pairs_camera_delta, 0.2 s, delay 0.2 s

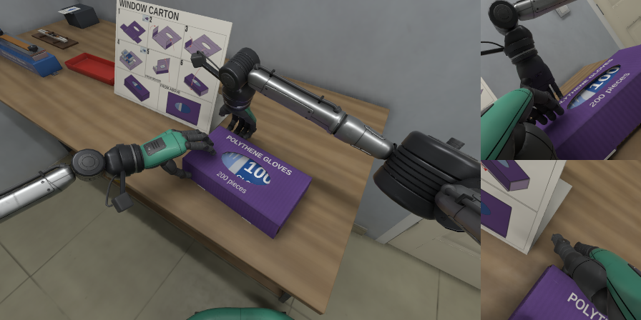R -47 -56 591, -40 77 49, 42 -33 85, 0, tips 65 96 80, 24 81 105, 4 84 111, -13 78 106, -32 68 91. L -100 6 540, 48 30 83, -70 70 15, 68, tips 16 -4 125, 21 -88 125, 4 -88 126, -12 -88 122, -27 -89 109. Base. Head 0 44. Camera 477, 0 -63 -78

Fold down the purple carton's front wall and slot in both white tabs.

R: position x=-5 y=+5 z=-2 rotation rx=-0.4 ry=-0.8 rz=-0.5 thumb thumb_x=+0 thumb_y=+0 thumb_z=+0 index index_x=+0 index_y=-11 index_z=-1 middle middle_x=+0 middle_y=+0 middle_z=+0 ring ring_x=+0 ring_y=+0 ring_z=+0 little little_x=+0 little_y=+0 little_z=+0 | L: position x=-3 y=-2 z=-3 rotation rx=+1.0 ry=+0.0 rz=+0.0 grip=-20 thumb thumb_x=-5 thumb_y=-25 thumb_z=-3 index index_x=+0 index_y=+0 index_z=+0 middle middle_x=+0 middle_y=+0 middle_z=+0 ring ring_x=+0 ring_y=+0 ring_z=+0 little little_x=+0 little_y=-1 little_z=+0 | base forward=+0 left=+0 turn_left=+0.0
